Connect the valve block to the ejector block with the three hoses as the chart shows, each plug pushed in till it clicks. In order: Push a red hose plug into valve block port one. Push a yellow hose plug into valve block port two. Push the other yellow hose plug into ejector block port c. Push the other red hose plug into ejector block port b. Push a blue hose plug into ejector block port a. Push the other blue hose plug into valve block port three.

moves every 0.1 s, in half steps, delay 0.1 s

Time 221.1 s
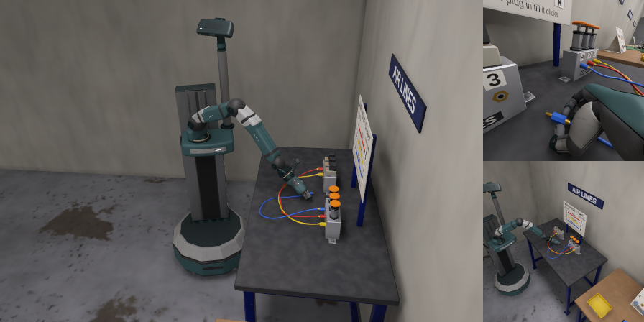C532 R575797636557581514523500403010t517526606i518557608m506544574e485696696

Ri501495500
Ri501495499
Rt500507498i501494496m500500498
Rt501514495i502490492m500500497
Rt502519492i503486489
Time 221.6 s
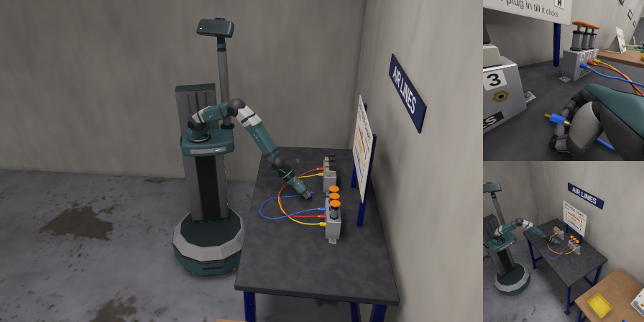C532 R575797636557581514523500403006t517527606i519553608m506544574e485696696

Ri504484488m500500497
Rt501513493i503482489m500500497
R500502500t500507495i503485491m500500497
Rt500506496i503486492m500500497
Rt500507495i503485491m500500497
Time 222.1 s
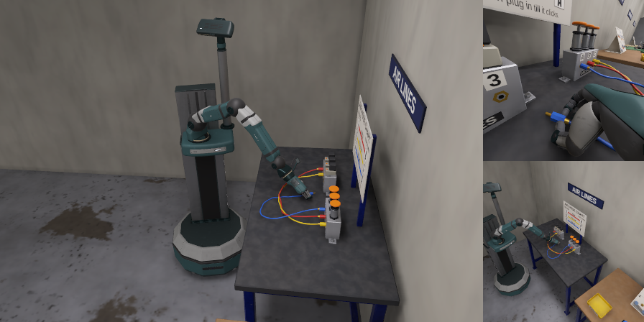C532 R575797636557581514523500403003t518532607i519556610m506544569e485695696

R500498500t500510493i504482488m500500497
R500490500t500512493i504481487m500500497
R497474503503502500500m500500497
R494452509507504501500t499507495i503485490m500500497
R490432518517510500500t500506495i503486491m500501498
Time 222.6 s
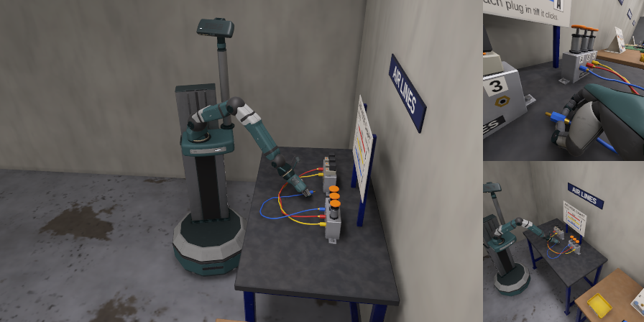C532 R574793637557581514522502403003t518532607i519556610m506544564e485694697

R488420530528518500500t500507495i503485490
R488426538538526501500m500501499
R493444547545532505500t500509494i504483489
R507474547545532508500t500511493i504481487
R524506541540528508500t501513492i505480486
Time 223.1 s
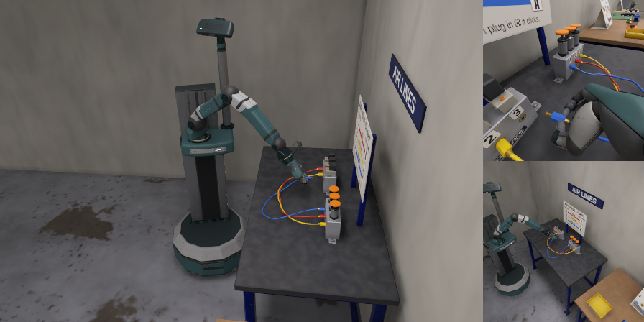C532 R572777645560576524505527404004t518532607i518556610m506545562e479681704

R537528528530522507500t501515491i505478484
R543540517520514505500t501513492i505480486
R538536507511508503500t501515491i505478484
R527526504t501517489i505477482
R514514503503502500500t501515490i505478483
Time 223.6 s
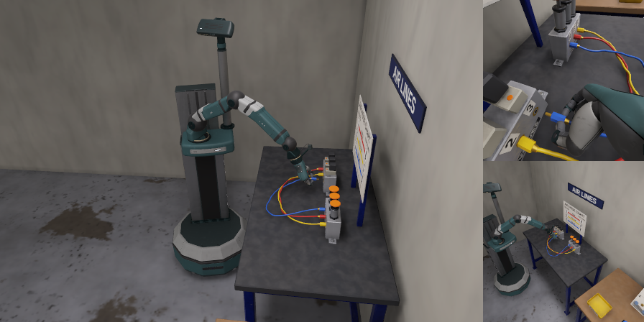C532 R581784652561573531486549414004t518532607i518556610m506545562e486688704

R506506500t500511493i504482488
Rt500507495i503486491m500501499
Rt500505496
hold
R499498501m500500501
hold
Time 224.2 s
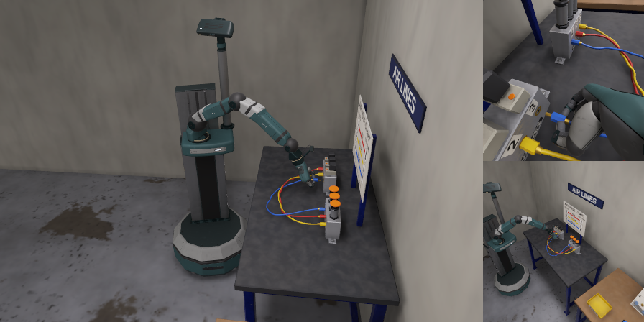C532 R583785652561572532485550414004t518532607i518556610m506546561e487691704

hold
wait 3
R501500499
R506500497
R511500497501500501500
R513500498
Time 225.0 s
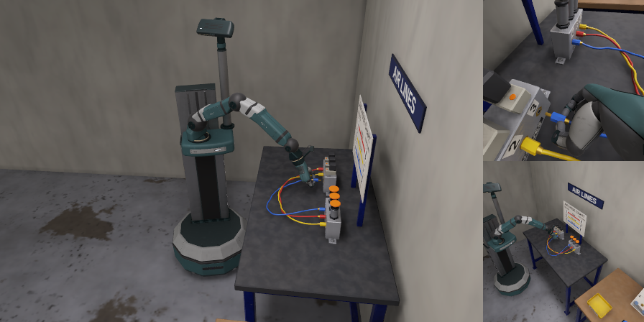C532 R583785652561572532485550415004t518532607i518556610m506546562e487691703

R510500499
hold
R501498499
hold
hold
R500500500
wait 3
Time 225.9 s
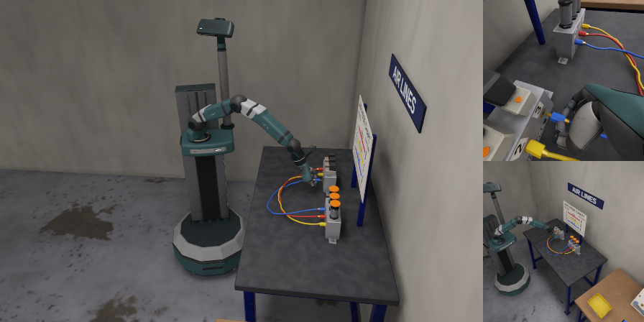C532 R585785651561572532485550415004t518532607i518556610m506546562e489693703

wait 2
R500498500
hold
R503498500
R506498500
R507498499
R507498499
R506500500
R506500500
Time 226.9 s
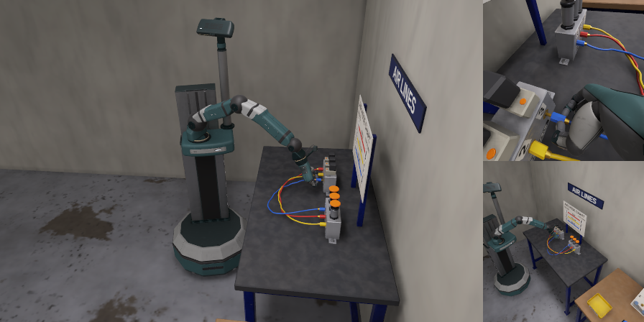C532 R587784651561572532485550415004t518532607i518556610m506546562e489694703

R504500499
Rt499506495i504484489
Rt499508494i504482488m500499500
Rt500511493i504481486
Rt501513492i505479485
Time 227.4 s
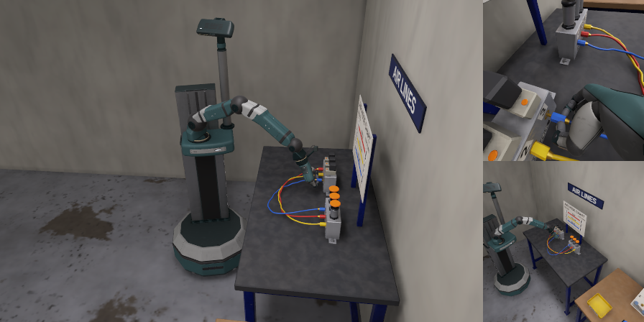C532 R587785651561572532485550415004t517532607i518556610m506546562e490695703

Rt501515491i505478483
Rt502518488i506475479
Rt502520487i506474478
R503500500
hold
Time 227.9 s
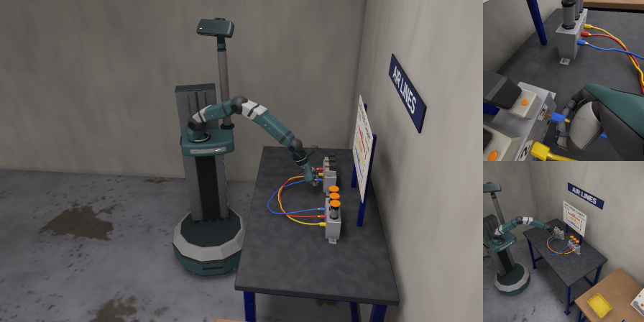C532 R587785651561572532485550415004t517532607i518556610m506545562e490695703

R506500500
hold
hold
hold
R507498501
R511496503500498500500
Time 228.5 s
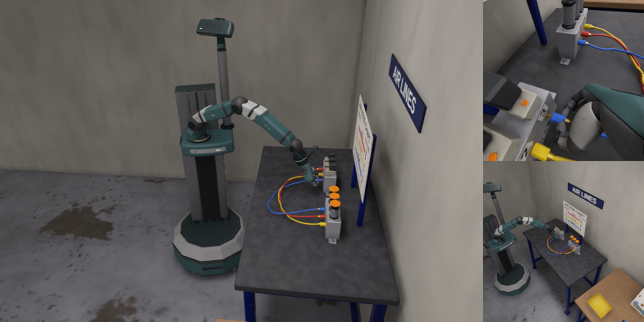C532 R588785651561572532485551415004t516532608i519556610m506545562e490696703

R518496501
R523496503
R521494504
R524494504t505521485i506474479
hold
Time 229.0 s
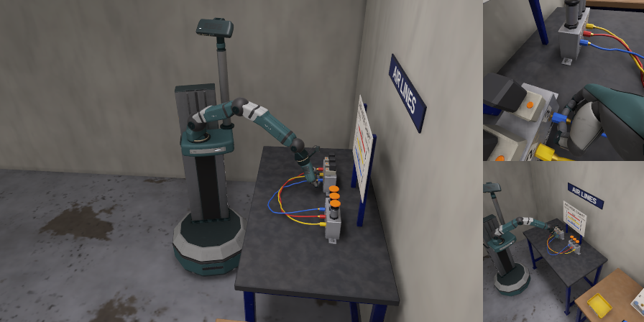C532 R589785651561572533485551415003t515533607i518557610m506545562e491698703

R520496505
hold
hold
R511494500
hold
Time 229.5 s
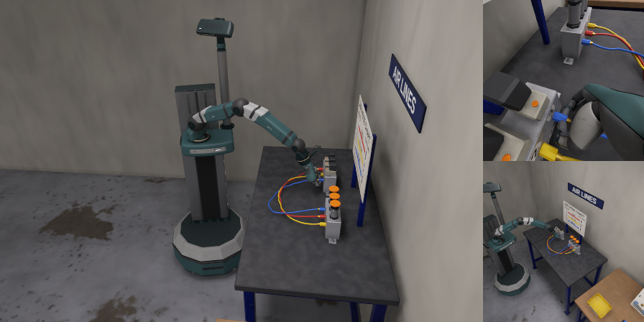C532 R591785651561572533485551415002t515534606i518557610m506545562e492698703

hold
R506496500499500496500
R501498499496502493500
R497498497496502493500
R491500497496502493500
hold
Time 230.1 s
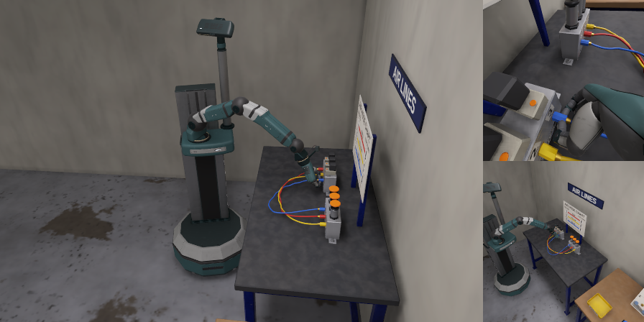C532 R591785651563571531486550415002t516534607i518557610m506545562e491696703

R494498497
R494498497
hold
Rt502517490i504479485
R496498496t500506497i501492496
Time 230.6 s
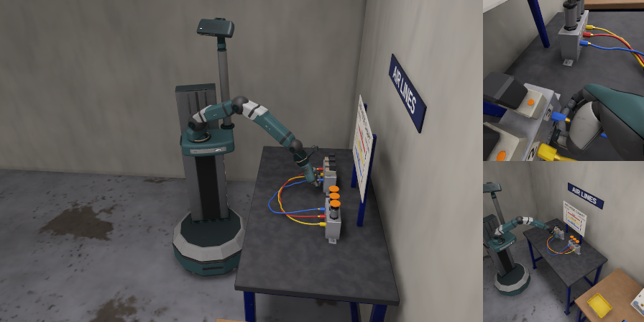C532 R590785651565570530487549414003t517533607i518557610m506545562e490696703

R497498497t500499500i500501500
Rt501497500i500503499
R500500500500500500500t501495500i500505499
Rt499489498i498515497m500499505
Rt499487499i498512498m500499506
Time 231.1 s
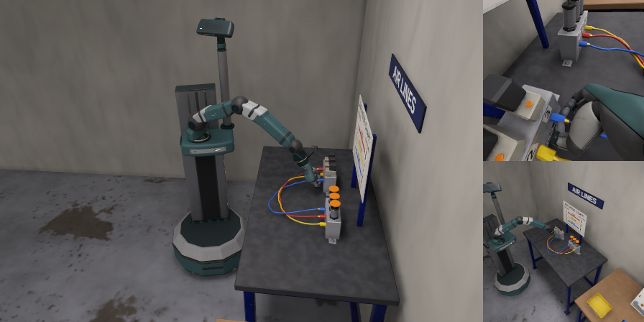C532 R590785650565570530487549414008t517530608i518560610m506545562e490696703

Rt500493499i499507498m500501507
Rt501501500m500500506
Rt500505500i500499500m500500505
Ri500499500m500499504
R496498499t499494500i499507500
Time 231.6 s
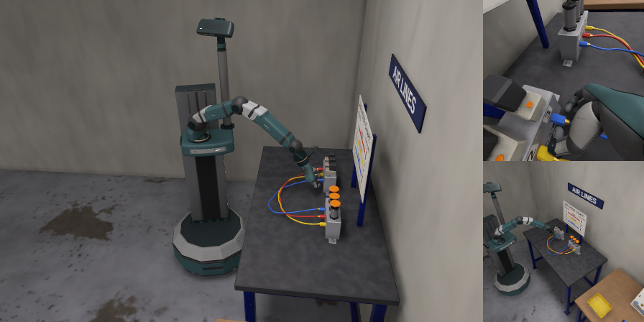C532 R590785650565570530487549414022t517521607i517571608m506544571e490696703

R490494499
R477482497500502500500m500500501
R460468497499504499500
R441452498494500497500
R421438498489494497500
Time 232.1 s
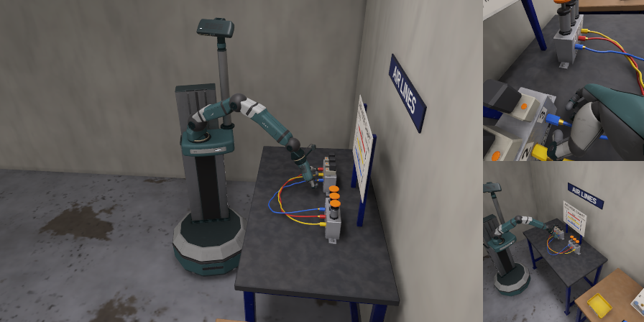C532 R586781650566569529486549414029t516516607i516577608m506544574e487691704

R407426498479488496500
R397418499469480495500
R398418501462478496500
R408428499462478499500
R429444498469482500500
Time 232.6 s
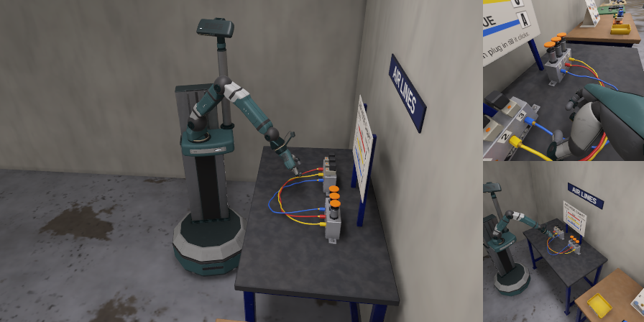C532 R562762649566572521499529404030t516516607i516577608m506544574e468668711

R453462499477488500500
R475480500486494500500
R489492500
hold
hold
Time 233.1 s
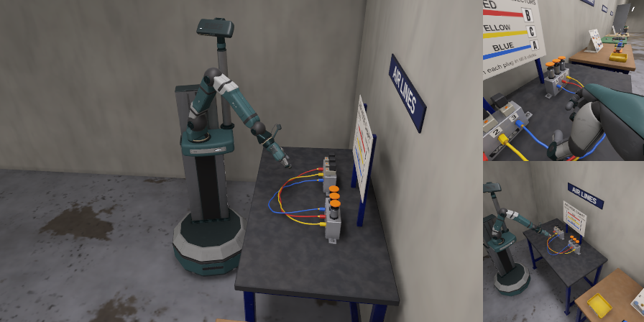C532 R550754649565575514508511401030t516516607i516577608m506544574e457661716

hold
hold
hold
hold
hold
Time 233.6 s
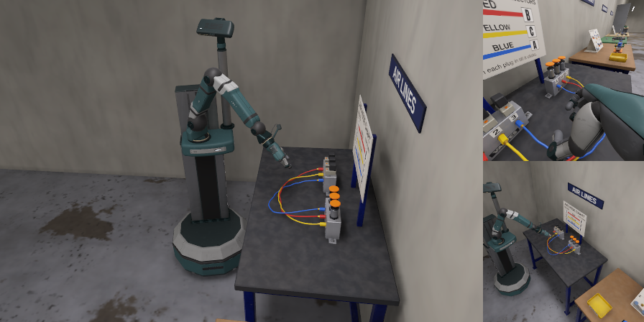C532 R550754649565575514508511401030t516516607i516577608m506544574e457661716

hold
hold
hold
hold
hold
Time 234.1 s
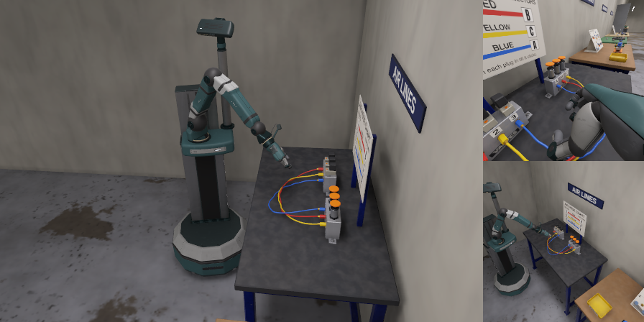C532 R550754649565575514508511401030t516516607i516577608m506544574e458661716

done
